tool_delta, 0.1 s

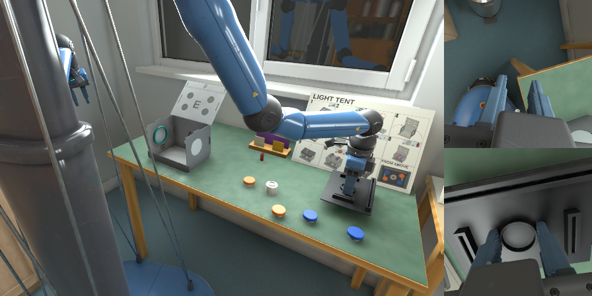R 424 472 643, 4 100 2, -55 4 -83, 47. L -562 298 957, -6 95 30, 83 -12 54, 30. Base. Camera 528, 1 47 88, 100 -2 0

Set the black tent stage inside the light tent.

R463475469508504494490 L501499501500500500500 B500500500
